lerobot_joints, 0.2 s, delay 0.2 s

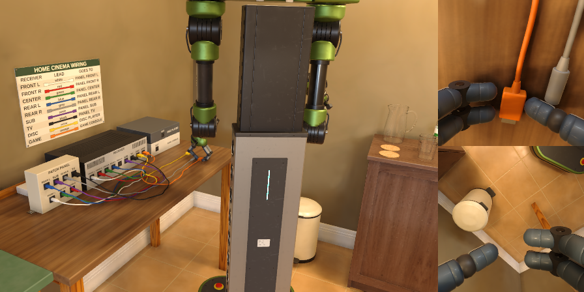R joints 16 -14 137 -22 -90 -137, 384 -332 240, 12 9 -99, -46 89 3, 23, tips 0 -20 129, 12 20 131, -12 19 130. L joints -6 -2 85 -35 -68 -100, 485 224 1, 5 -8 -99, 46 88 -5, 25, tips 0 21 128, 12 -21 130, -12 -21 130. Torso joints 737. Base. Camera -1344 263 726, 94 -7 -33, -6 -100 3
{"right_j1.pos": 15.8, "right_j2.pos": -14.0, "right_j3.pos": 137.4, "right_j4.pos": -22.0, "right_j5.pos": -89.9, "right_j6.pos": -136.8, "right_grip.pos": 18, "right_thumb_x.pos": 0.0, "right_thumb_y.pos": -20.3, "right_thumb_z.pos": 129.1, "right_index_x.pos": 11.5, "right_index_y.pos": 19.7, "right_index_z.pos": 130.8, "right_middle_x.pos": -11.5, "right_middle_y.pos": 19.1, "right_middle_z.pos": 130.3, "left_j1.pos": -6.3, "left_j2.pos": -1.8, "left_j3.pos": 85.3, "left_j4.pos": -35.4, "left_j5.pos": -68.2, "left_j6.pos": -100.4, "left_grip.pos": 20, "left_thumb_x.pos": 0.0, "left_thumb_y.pos": 21.0, "left_thumb_z.pos": 128.4, "left_index_x.pos": 11.5, "left_index_y.pos": -20.9, "left_index_z.pos": 130.4, "left_middle_x.pos": -11.5, "left_middle_y.pos": -20.9, "left_middle_z.pos": 130.4, "t1.pos": 737.3, "forward.pos": 0.0, "left.pos": 0.0, "turn_left.pos": 0.0}

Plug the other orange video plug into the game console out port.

{"right_j1.pos": 15.8, "right_j2.pos": -14.0, "right_j3.pos": 137.5, "right_j4.pos": -22.0, "right_j5.pos": -90.0, "right_j6.pos": -136.8, "right_grip.pos": 18, "right_thumb_x.pos": 0.0, "right_thumb_y.pos": -20.5, "right_thumb_z.pos": 129.2, "right_index_x.pos": 11.5, "right_index_y.pos": 19.8, "right_index_z.pos": 130.7, "right_middle_x.pos": -11.5, "right_middle_y.pos": 19.2, "right_middle_z.pos": 130.2, "left_j1.pos": -6.2, "left_j2.pos": -1.7, "left_j3.pos": 84.5, "left_j4.pos": -35.3, "left_j5.pos": -67.9, "left_j6.pos": -100.2, "left_grip.pos": 13, "left_thumb_x.pos": 0.0, "left_thumb_y.pos": 17.9, "left_thumb_z.pos": 129.3, "left_index_x.pos": 11.5, "left_index_y.pos": -15.9, "left_index_z.pos": 130.4, "left_middle_x.pos": -11.5, "left_middle_y.pos": -15.9, "left_middle_z.pos": 130.4, "t1.pos": 737.0, "forward.pos": 0.0, "left.pos": 0.0, "turn_left.pos": 0.0}
